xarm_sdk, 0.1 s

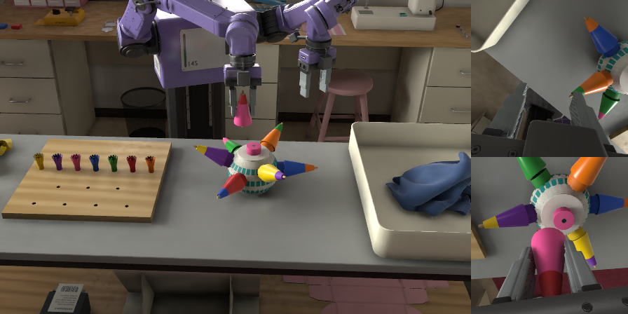R 586 -27 242, 19 -4 -98, 22 97 0, 39. L 541 201 254, 0 0 -100, 25 -97 0, 58. Base. Camera 1866 -440 940, -81 25 -53, 29 96 0
right.set_servo_cartesian([586.2, -27.2, 242.5, 179.9, 11.3, 167.1])
right.set_gripper_position(350)
left.set_servo_cartesian([540.7, 200.9, 254.1, -180.0, 0.2, 14.2])
left.set_gripper_position(526)
base.move(0.0, 0.0, 0.0)

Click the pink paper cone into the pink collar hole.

right.set_servo_cartesian([596.0, -0.3, 236.3, 179.9, 11.8, 168.1])
right.set_gripper_position(329)
left.set_servo_cartesian([540.7, 200.3, 254.2, -180.0, 0.2, 14.2])
